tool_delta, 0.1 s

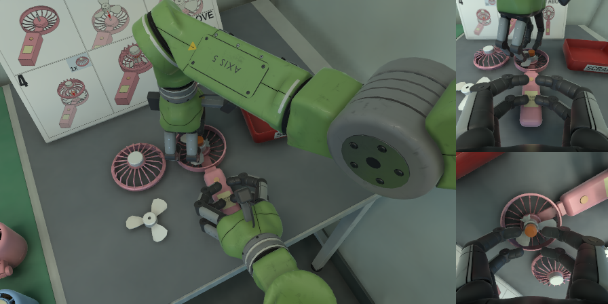R -79 576 385, 1 100 0, -8 0 -100, 28, tips 19 -22 131, 18 22 131, -18 21 130, -18 -21 130. L -12 560 278, -35 44 83, 92 0 39, 8, tips 18 12 130, 18 -12 131, -18 -12 131, -18 12 131. Base. Camera 604, -1 85 53, 100 1 0

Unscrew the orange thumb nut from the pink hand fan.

R503490500500500563499t500500500i500500500m500499500r500501500 L490498503501500500499t500500501i500500500m500500501r500511506 B500500500
